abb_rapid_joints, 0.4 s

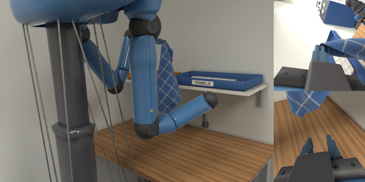R joints 18 -8 114 56 -91 -83, 452 -142 235, 39 75 -54, 92 -36 17, 39. L joints 6 32 124 81 -99 -114, 502 41 606, 17 -96 -21, -4 20 -98, 2. Torso joints 764. Camera -565 -805 623, 69 69 -20, 70 -71 -5
T_ROB_R: MoveAbsJ [18.2,-8.2,114.1,56.4,-90.9,-83.0], vmax, fine, tool0;
T_ROB_R: g_MoveTo 38.9;
T_ROB_L: MoveAbsJ [6.0,31.7,124.2,81.2,-99.3,-114.4], vmax, fine, tool0;
T_ROB_L: g_MoveTo 1.9;
Set_torso [763.7];

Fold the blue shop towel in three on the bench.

T_ROB_R: MoveAbsJ [21.0,-6.6,103.3,69.8,-93.3,-85.3], vmax, fine, tool0;
T_ROB_R: g_MoveTo 34.9;
T_ROB_L: MoveAbsJ [5.0,34.8,118.6,85.4,-101.1,-117.1], vmax, fine, tool0;
T_ROB_L: g_MoveTo 0.0;
